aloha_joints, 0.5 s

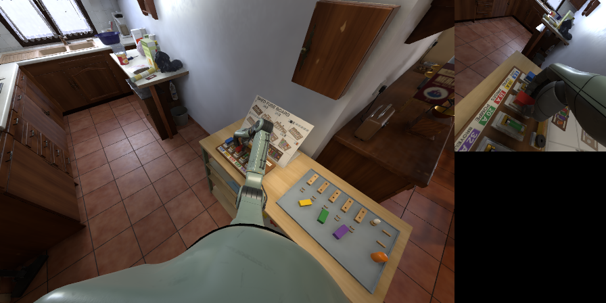R joints -3 37 76 29 -89 -49, 733 148 914, 0 0 -100, 54 84 0, 21, tips 19 34 149, 31 74 150, 9 74 150, -14 52 67. Torso joints 637. Base. Camera 104 25 1614, 62 21 -76, 32 -95 0
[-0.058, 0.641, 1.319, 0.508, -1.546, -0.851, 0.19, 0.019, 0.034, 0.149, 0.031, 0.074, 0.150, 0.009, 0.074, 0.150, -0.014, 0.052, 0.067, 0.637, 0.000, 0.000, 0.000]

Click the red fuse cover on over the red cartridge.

[-0.060, 0.637, 1.294, 0.507, -1.518, -0.863, 0.06, 0.021, 0.059, 0.141, 0.029, 0.064, 0.147, 0.008, 0.059, 0.143, -0.014, 0.052, 0.067, 0.637, 0.000, 0.000, 0.000]
